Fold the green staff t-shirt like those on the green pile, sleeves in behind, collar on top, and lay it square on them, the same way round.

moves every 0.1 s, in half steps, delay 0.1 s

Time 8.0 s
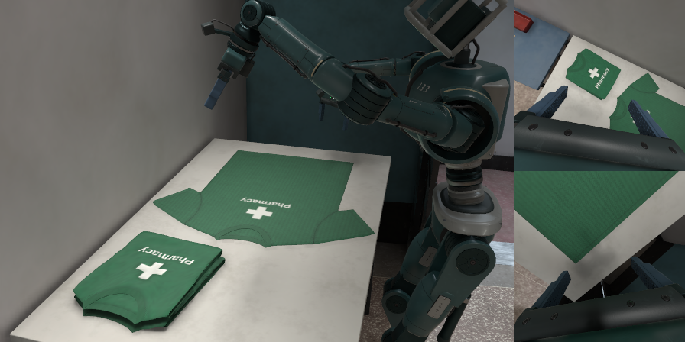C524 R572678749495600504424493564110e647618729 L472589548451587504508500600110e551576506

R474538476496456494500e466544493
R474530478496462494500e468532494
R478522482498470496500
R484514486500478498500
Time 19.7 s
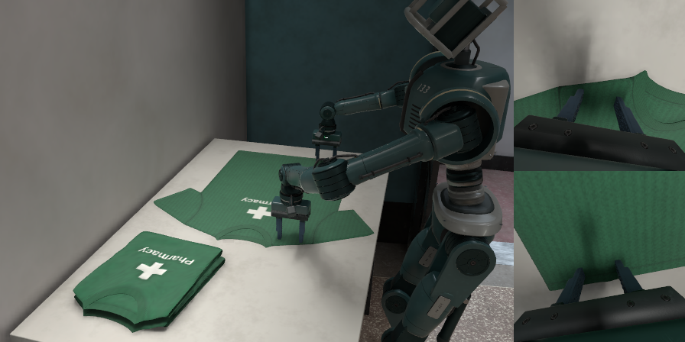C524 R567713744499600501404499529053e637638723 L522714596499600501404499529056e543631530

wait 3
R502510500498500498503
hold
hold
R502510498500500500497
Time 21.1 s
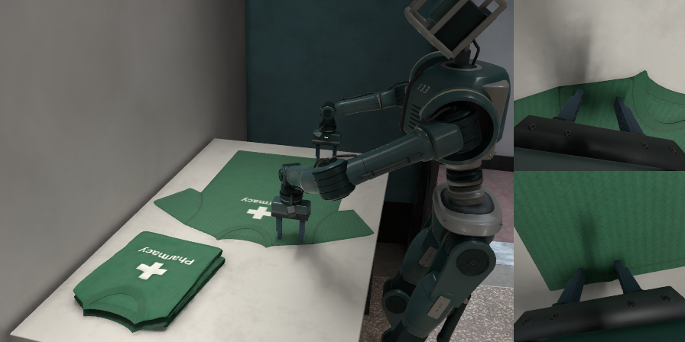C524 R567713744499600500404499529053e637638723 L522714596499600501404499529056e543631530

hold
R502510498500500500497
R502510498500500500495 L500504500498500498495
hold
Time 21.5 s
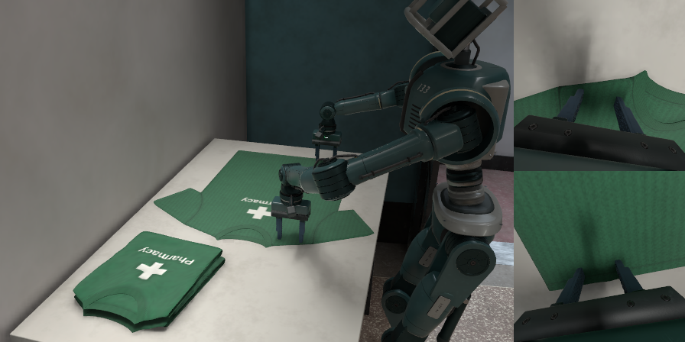C524 R567713744499600500404499529056e637638723 L522714596499600501404499529056e543631530

R502510500500500498497
hold
R502510500500500500497 L502504500500500500496
hold
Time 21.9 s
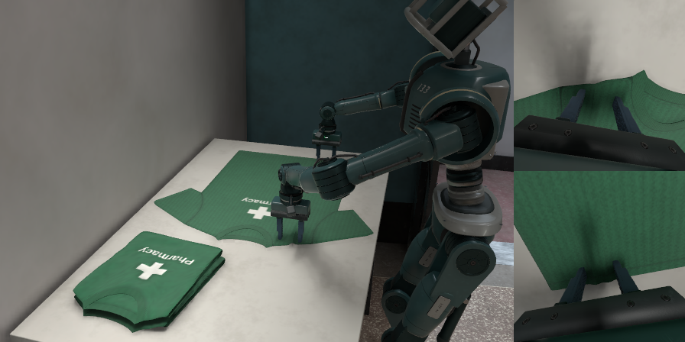C524 R567713744500600500404500529049e637638723 L522714596500600500404500529051e543631530

L500504500500500498497
hold
hold
R502510500498500498496 L502504500498500500497
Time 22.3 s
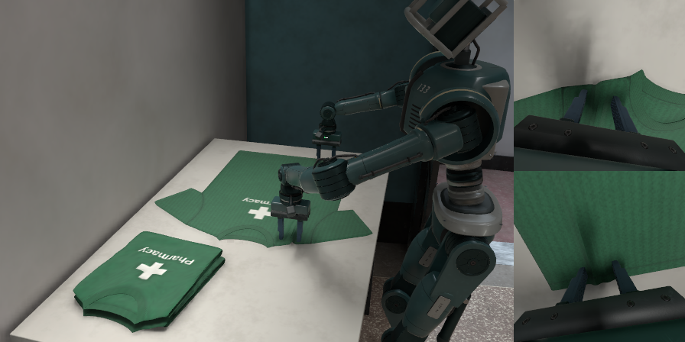C524 R567713744499600500404499529046e637637723 L522714597500600501404500529044e543632530

hold
R502508500500500500497
R502508498500500500490
R502510498500500498497 L500504500500500498496
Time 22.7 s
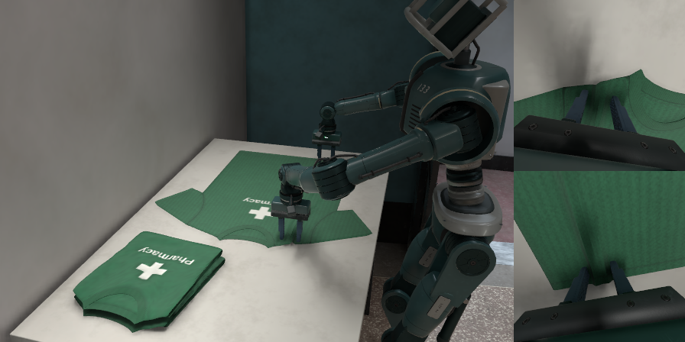C524 R567713744499600500404499529035e637637723 L522714597500600500404500529041e543631530

R502508500
hold
hold
R502508500500500500496 L500504498500500500496
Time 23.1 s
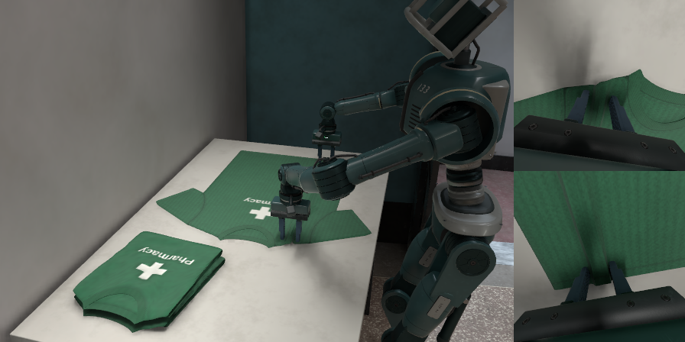C524 R567713744500600500404500529036e637638723 L522714597500600500404500529037e543632530

hold
L502504498498500500497
hold
hold
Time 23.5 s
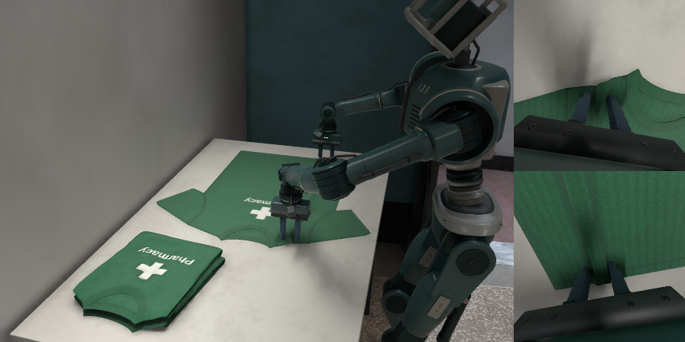C524 R567713744499600500404499529032e637637723 L522714597500600500404500529031e543632530

R502508500500500498495 L500504500500500498497
hold
hold
hold
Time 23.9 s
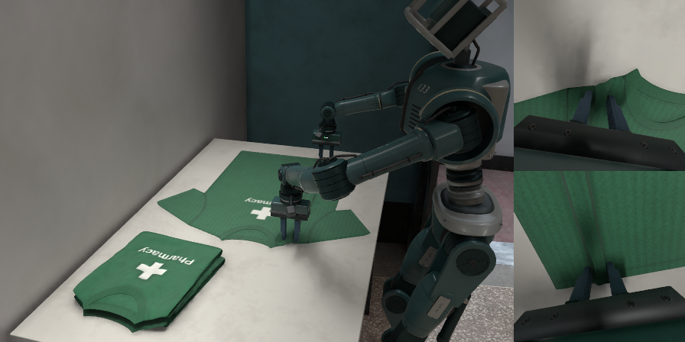C524 R567713744500600500404500529028e637638723 L522714597500600501404500529028e543632530

R502508498500500500496 L500504500498500500496
hold
R502508500500500498497
hold
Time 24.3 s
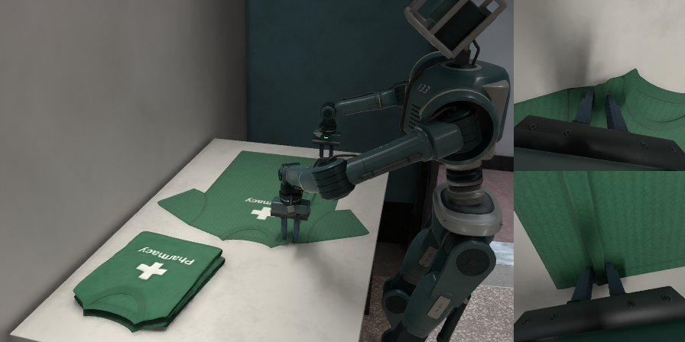C524 R567713744499600500404499529024e637637723 L522714597500600500404500529024e543631530

hold
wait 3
R502508500498500500503
hold
hold
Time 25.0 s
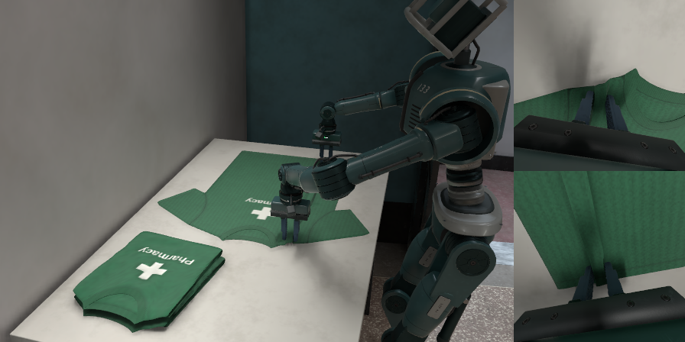C524 R567713744499600500404499529024e637637723 L522714597500600500404500529024e543631530

R502508500500500498497
hold
hold
hold
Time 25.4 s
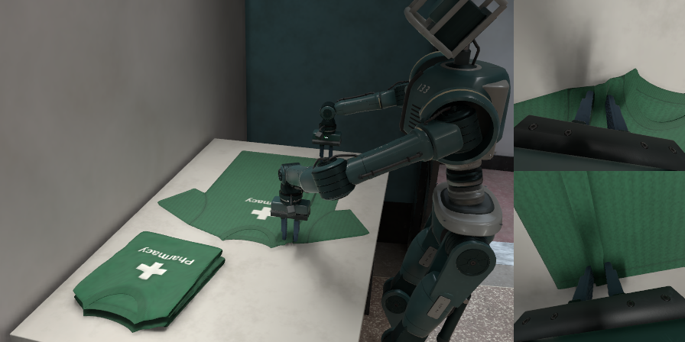C524 R567713744500600500404500529021e637638723 L522714597500600500404500529024e543631530

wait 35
R502508500500500498497 L502504498500500500495
hold
hold
hold
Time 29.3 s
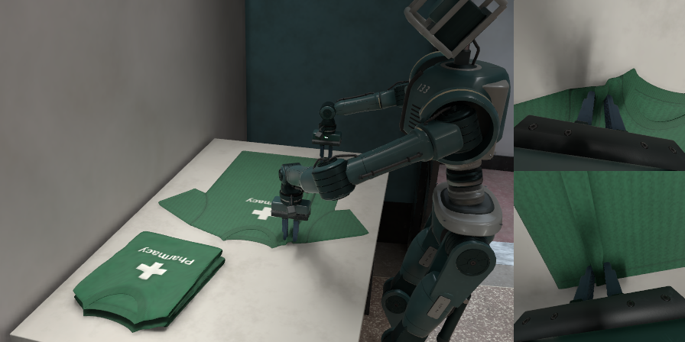C524 R567713744500600500404500528019e636638723 L522714597499600500404499529019e543631530

R502508498500500500495 L500504500500500498495
hold
hold
hold
R502508500500500498496 L500504500498500500496
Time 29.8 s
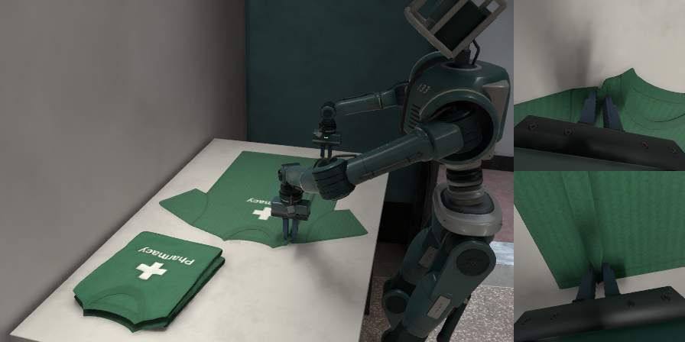C524 R567713744499600500404499528014e637637723 L522714597500600501404500529014e543632530

hold
R502506500500500500497 L500504498500500500497
hold
R502508500500502498504 L502504498500500500504
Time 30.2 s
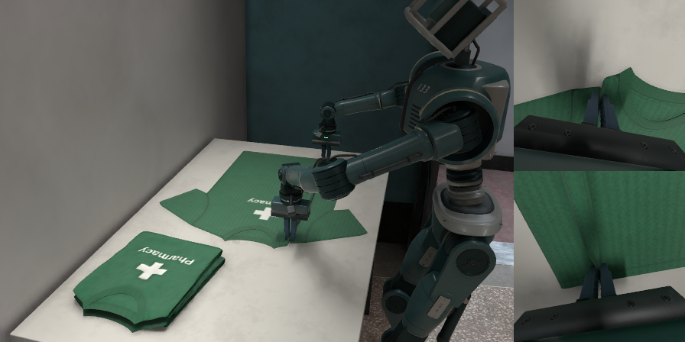C524 R567713744499600500404499528006e637637723 L522713597500600500404500529006e543631530

R502508500500502498497 L502504498498500500497
L500504500498500498497
hold
R502506500500500500503 L500504500500500500500
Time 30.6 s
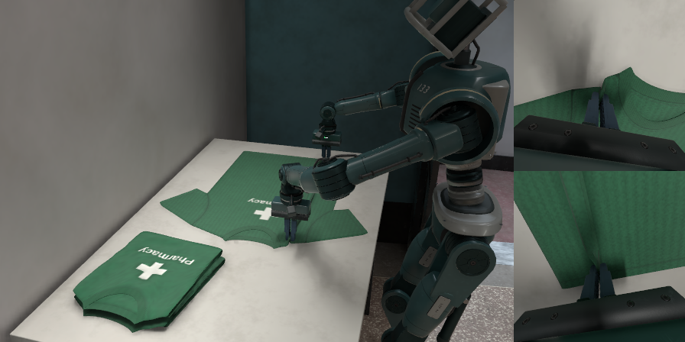C524 R567713744500600500404499529004e637638723 L522714597500600500404500529005e543632530

hold
R502506500498500498495
L500504498500500500490
hold
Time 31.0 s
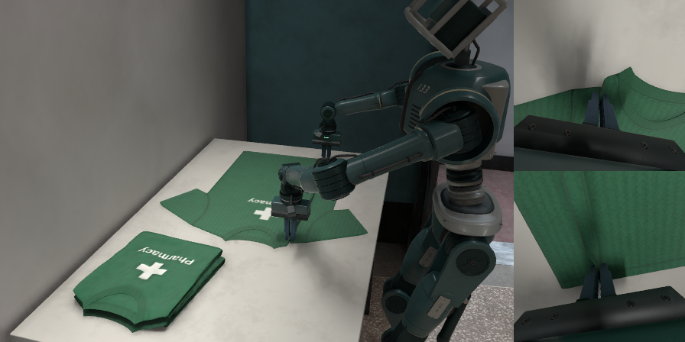C524 R567713744500600500404500529005e637638723 L522714597500600500404500529005e543632530

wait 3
R500504500 L500502500
R500498500500500500500 L498498500
R498492500 L496490500
R494484502502500502500 L494482500
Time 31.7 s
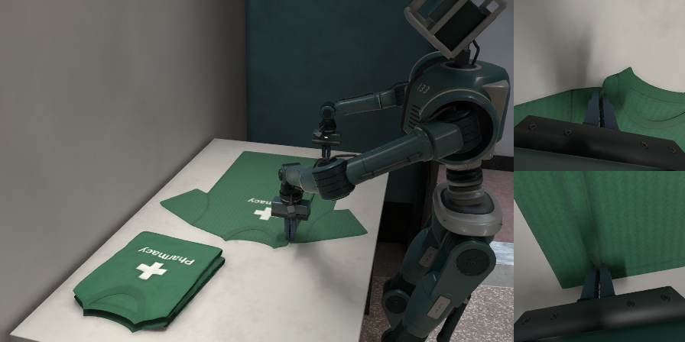C524 R567712744500600500404500529004e637637724 L522713597500600500404500529004e542631530

R492474504 L492474502500500502500
R492470504500500502500 L492470502500500504500
R492468502500500502500 L492468502
R492466504502500502500 L490466502502500502500
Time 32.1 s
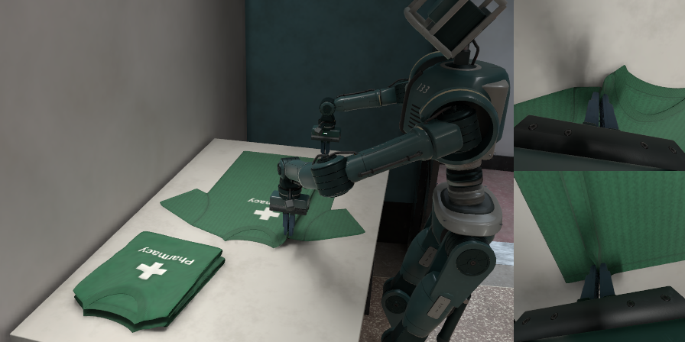C524 R566707745498600500404498529004e637635725 L520707597498600500404498529004e542628529

R490464504502500504500 L490464502502500502500
R490464504 L490464502500500504500
R490464504500500502500 L490464502
R490464504500500502500e500480506 L490466502500500502500
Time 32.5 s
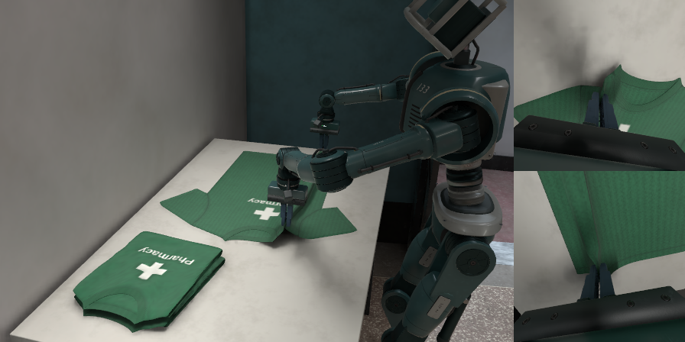C524 R564699746496600501404496529004e637632726 L518699597496600501404496529004e541624528

R492466502500500502500 L492468502502500502500
R492470502500500502500 L494472502
R494476504502500502500 L494474502500500502500
R494480504502500502500 L492478502
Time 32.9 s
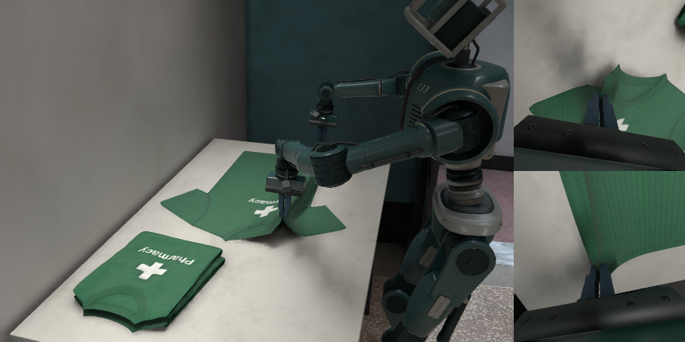C524 R562693746495600501404495529004e637629727 L517693598495600502404495529004e540621527

R496486502500500502500 L494486500500498502500
R498490500 L496492500
L498496500500500502500
L500498500
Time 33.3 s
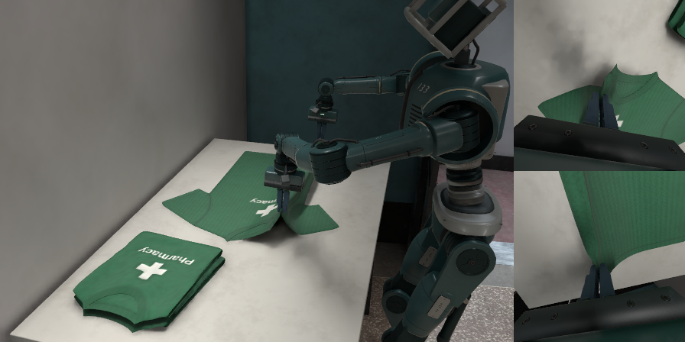C524 R561689746493600502404493529004e637628727 L516690598494600502404493528004e540620527

hold
hold
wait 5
R498496502 L498498500
R496494502 L496494500
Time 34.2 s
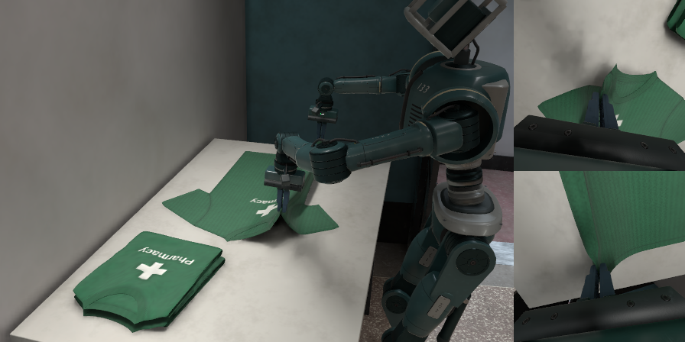C524 R561689746494600502404493529004e637628727 L516689598493600502404493529004e540619527

R494488502502500502500 L494488502500500502500
R492484504502500504500 L492484502
R488478504 L490478504502500502500
R486474504500500504500 L486476504502500504500
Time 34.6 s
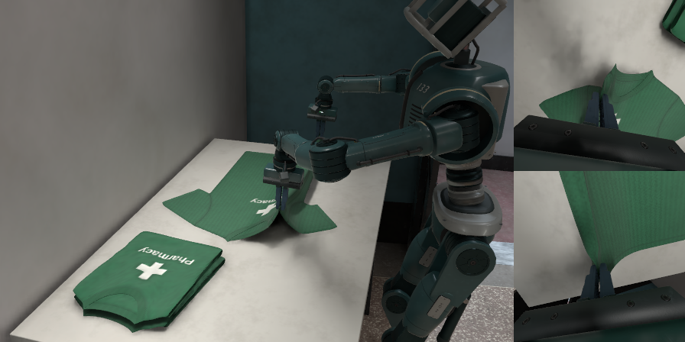C524 R560687747492600503404492528004e637628727 L514687598492600502405492529004e540618527

R484472506502500504500 L484472504
R484468506502500504500 L482468506502500504500
R482466506502500504500 L480464506502500506500
R480462508502502506500 L480464506500500506500
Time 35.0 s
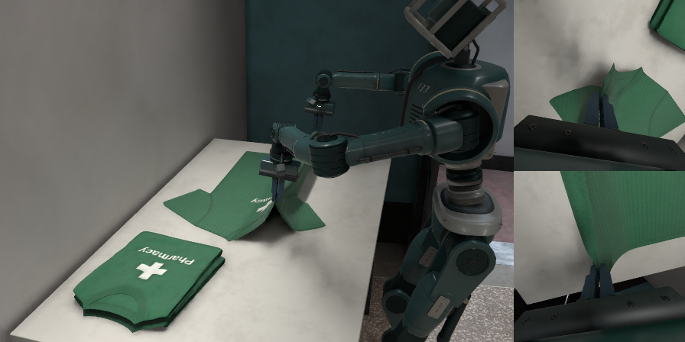C524 R556679748489599503405489528004e634627727 L510680600489599504405489529004e539615527

R478460508502502506500 L480460506502500506500
R478460508502500506500 L478460508502500506500
R478460508502500506500 L478458506502500506500
R476458508502500506500 L478458508502500506500
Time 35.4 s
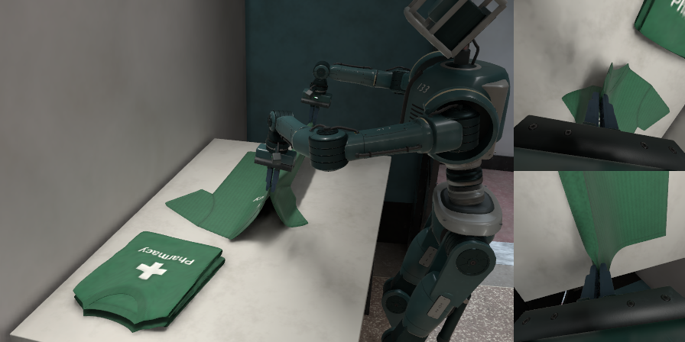C524 R551671749485599505405484529004e631626727 L506671601485599505405485529004e538610528

R476458508502500506500 L478460506502500506500
R478458508502500506500 L478460506502500506500
R478460506502500506500 L478460508502500506500
R480462506502500506500 L478460508500500506500
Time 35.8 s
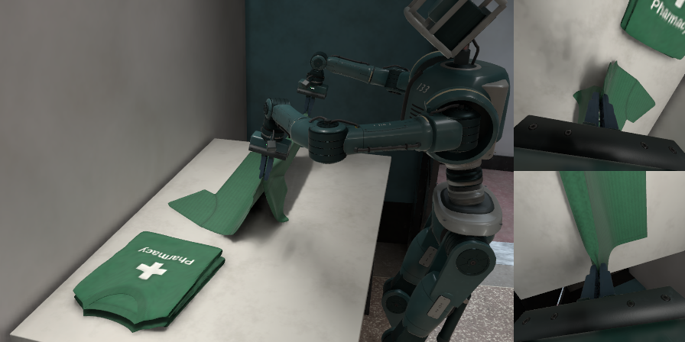C524 R546662751481598505406480528004e626625727 L501662603481598506406480528004e538606530

R482466508502500504500 L480464506500500506500
R482466508502500504500 L482468504502500506500
R484470506502500504500 L484470504
R486474504502500504500 L486472504502500504500
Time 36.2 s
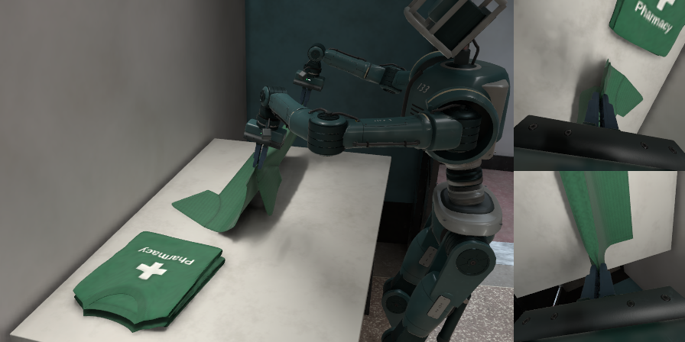C524 R542654752478597506407477528004e622624726 L497655604478597507407477528004e538603531

R488478504502500504500 L488476504
R490482504 L490482502500500504500
R492486502 L492488502
R496492502502500502500
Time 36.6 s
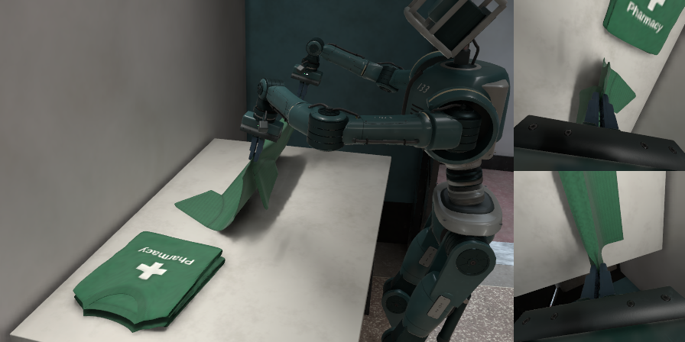C524 R540649753476597507407475528004e619623726 L494650605476597507408474528004e538601533

R498496502 L498496500
hold
hold
hold
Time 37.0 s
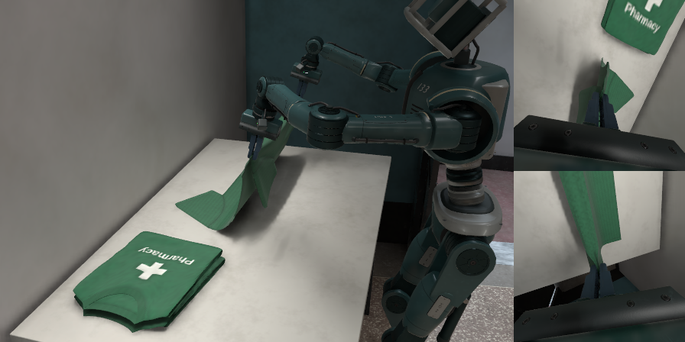C524 R539649753475597508407474527004e619622726 L494649605475597507408474528004e538601533

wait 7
L500500500
R502500500 L502502500
R504502498 L504502498e500494498
R506504498 L506504496
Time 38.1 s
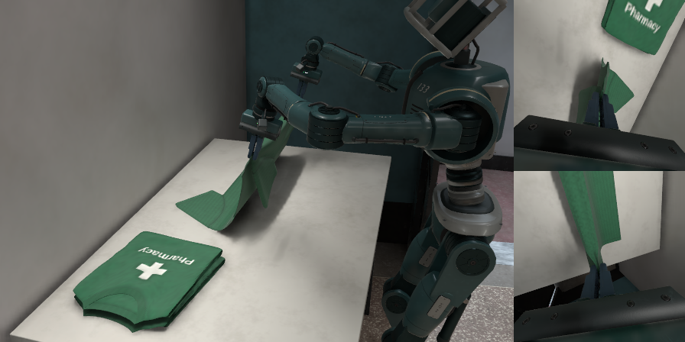C524 R539649753475597508407474527004e620623726 L494649605475597507408474528004e538601533

R510506498 L510504496502500502500
R514508496 L514508496
R518510494500500502500 L516512494
R522514494 L520514494500500502500
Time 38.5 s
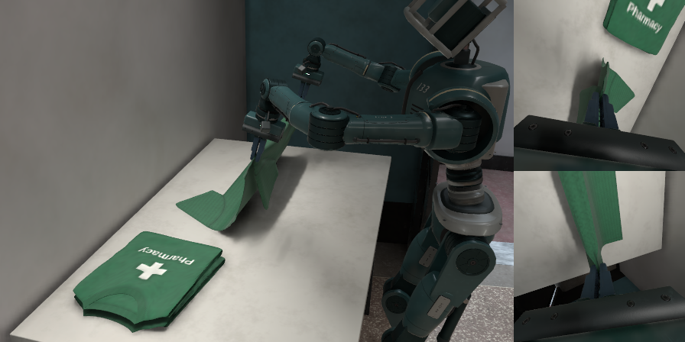C524 R541650752475597508407474528004e623623726 L496651604475596508408474528004e538601531

R524516492500500502500 L524516492
R528520492500500504500 L528520490500498502500
R530522490 L530522490
R532524490500500502500 L530524488502500504500
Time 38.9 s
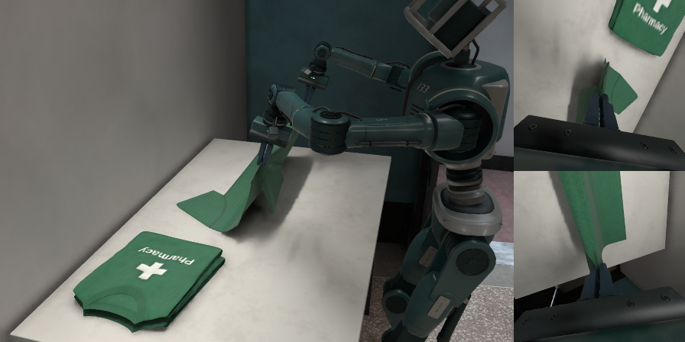C524 R548655751473596508408472527004e634622728 L502655602473596508408472527004e539603526

R532524490500500502500 L532524488
R532526490500500502500 L532526490
R532526492500500504500 L530526490500500502500
R532528492 L530528490500500504500
